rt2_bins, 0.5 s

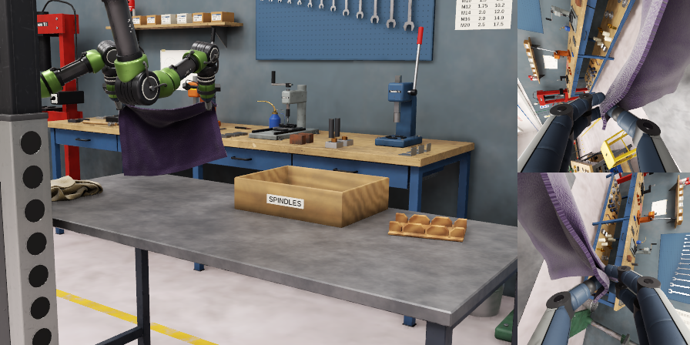R 643 -93 302, 71 50 -50, 40 29 87, 0, tips 0 -6 145, 12 10 147, -12 6 147. L 462 165 302, 71 50 -50, -41 -29 -87, 0, tips 0 7 146, 12 -7 147, -12 -7 147. Base. Camera -1131 -1634 458, 79 59 -17, 60 -80 0

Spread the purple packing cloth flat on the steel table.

0 120 121 94 123 135 131 255 128 128 128 128 128 128 128 128 128 114 121 103 123 135 130 255 128 128 128 128 128 128 128 128 128 128 128 128
